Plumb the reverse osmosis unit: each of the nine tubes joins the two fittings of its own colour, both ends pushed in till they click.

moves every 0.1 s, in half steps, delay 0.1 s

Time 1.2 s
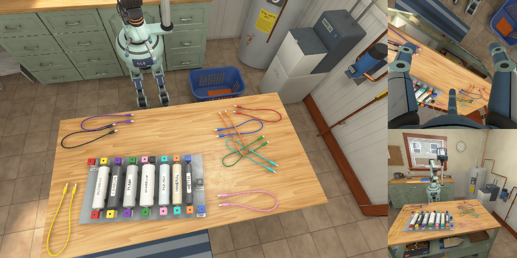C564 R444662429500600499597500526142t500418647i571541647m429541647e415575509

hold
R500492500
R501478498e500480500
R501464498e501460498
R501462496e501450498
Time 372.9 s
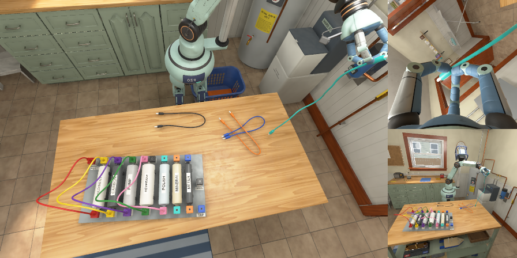C564 R631593351529535411581540543003t500487635i504505632m498510632e538578451

hold
hold
hold
hold
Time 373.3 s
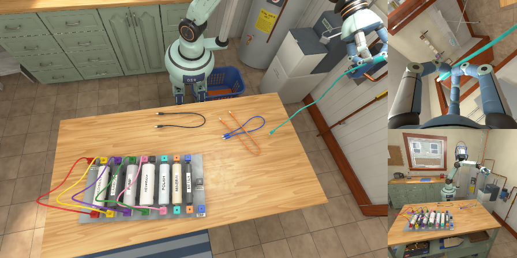C564 R631593351529535411581540543003t500487635i504505632m498510632e538578451

hold
hold
hold
hold
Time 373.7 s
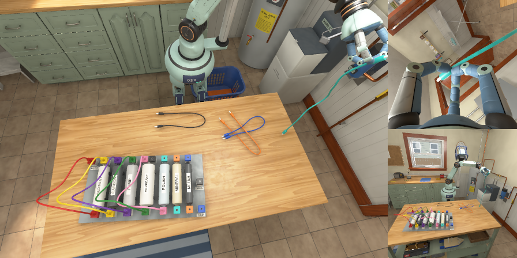C564 R631593351529535411581540543003t500487635i504505632m498509632e538578451

hold
Ri486490485
hold
hold
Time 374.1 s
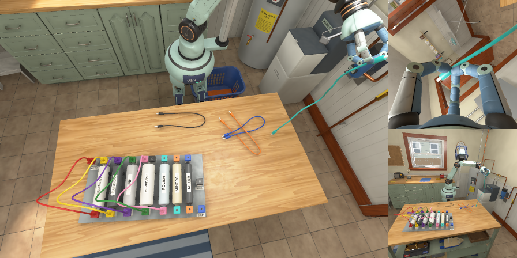C564 R631593351529535411581540543003t500487635i504505632m498509632e538578451

hold
hold
hold
hold
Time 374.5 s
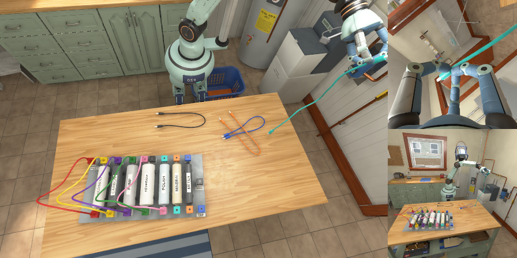C564 R631593351529535411581540543003t500487635i504504632m498509632e538578451

hold
hold
hold
hold
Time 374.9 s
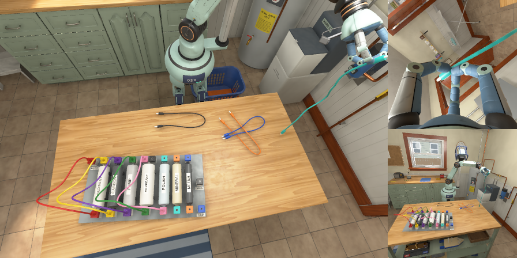C564 R631593351529535411581540543003t500487635i503504632m498509632e538578451

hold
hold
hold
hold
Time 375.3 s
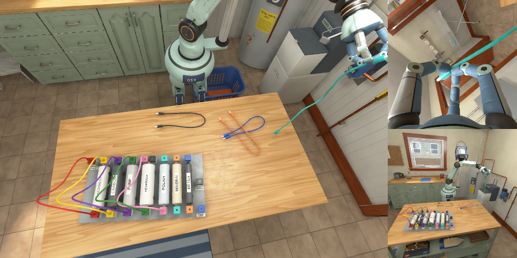C564 R631593351529535411581540543003t500487635i503504632m498509632e538578451

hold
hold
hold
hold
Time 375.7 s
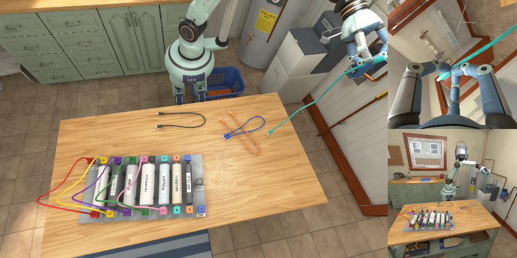C564 R631593351529535411581540543003t500487635i503504632m498509632e538578451

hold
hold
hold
R464502498505500514500
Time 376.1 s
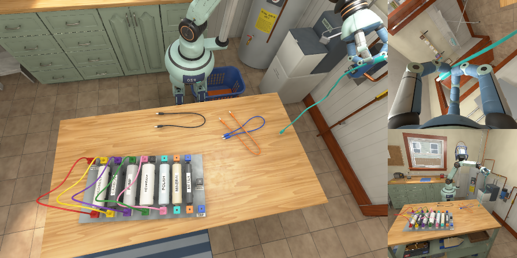C564 R631593351529535411581540543003t500487635i503504632m498509632e538578451

R425504497509500529500
R388502497513500542500
R368504494516500552500
R363506493517498555500
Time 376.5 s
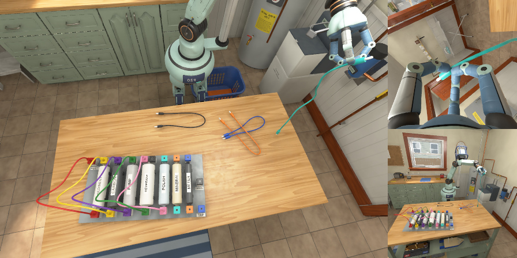C564 R613594350520547414570555546003t500487635i503504632m498509632e531574453

R360506494517498557500
R359506493517500557500
R359506493517502557500
R360506494517502557500
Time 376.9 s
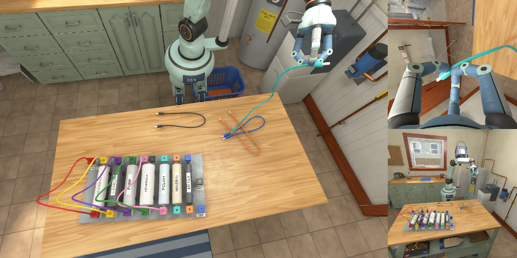C564 R582596348498559420542573553003t500487635i503504632m498509632e520571456

R360506494516500559500
R360508494516500559500
R362508492516500556500
R362506492516502556500
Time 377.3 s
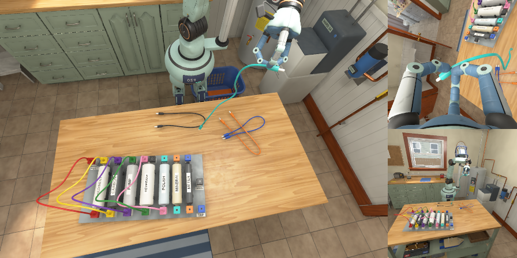C564 R551598346473562426509578562003t500487635i503504632m497509632e514569459

R359508493516502556500
R359508493516500556500
R359508493516500559500
R362508492514500558500
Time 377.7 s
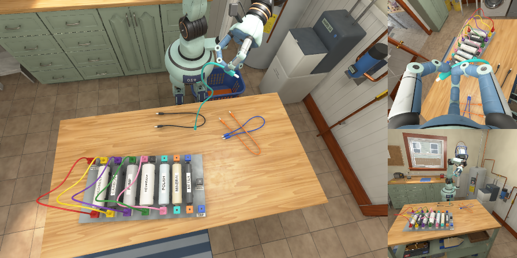C564 R520599344449553432477568570003t500487635i504504632m497509632e509568462

R362508492514500558500
R359510493514500558500
R360510491516500556500t500514490
R359510493514500558500m514486487
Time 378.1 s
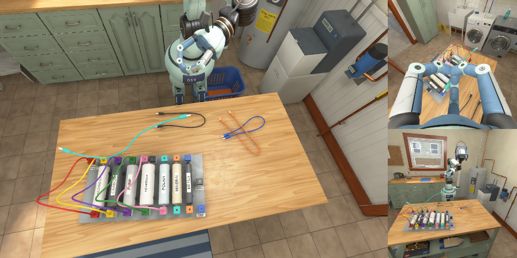C564 R490601343430534437453545576000t500491632i502501631m496508631e506567464

R385508494512500548500
R445504497507500525500
Ri487493486
hold
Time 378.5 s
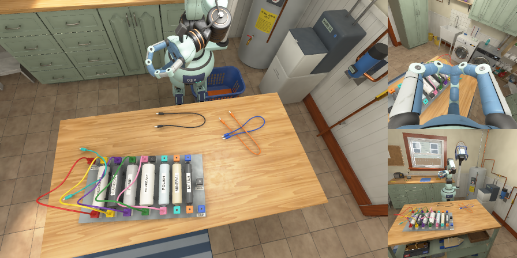C564 R470602341423519438443525578000t500491632i503501631m496508631e505568463

R500500500t500510493i491495490m511488490
Rt500506496i496497495m505491495
Rt500501499i502500499m499494499
Rt500500499i503500499m498495499
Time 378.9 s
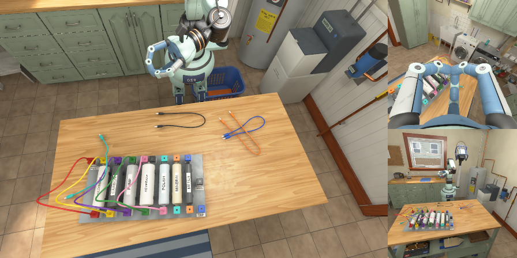C564 R471602341423518438443526578000t500491632i504501631m496508631e505568463

hold
Rm500498499
hold
Rt500502501i499500502m500500502
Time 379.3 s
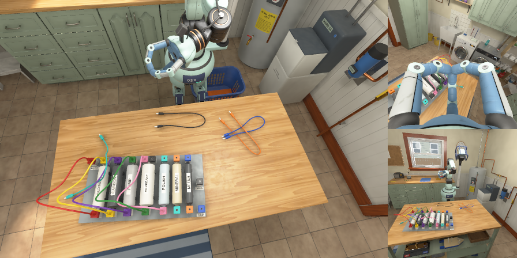C564 R471602341423518438443526578001t500490632i507502631m493504631e505568463

hold
Rt500503500i499499501m501499501
R497504500500502497500t500491499i511505500m490505500
R485520504494508488500t500487499i514507499m487507499
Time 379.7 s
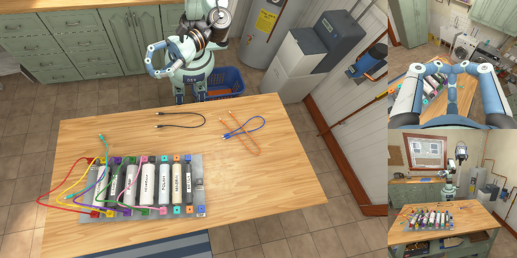C564 R470602341423519439444526579004t500489633i508503633m491504633e505568463

R474536505488516476500i512507500m489507500
R462550507482524467500
R456558509480530463500t500499500
R453562510479532462500i500501500
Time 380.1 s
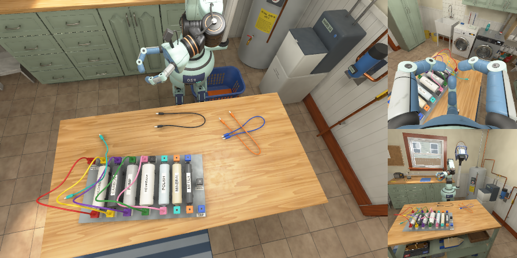C564 R464611343420528447461543581028t500478633i520509633m481511633e505568460

R454564508477534463500
R454562508476536465500m501500500
R456560509475538467500
R456558509475538469500i499501500m501499500
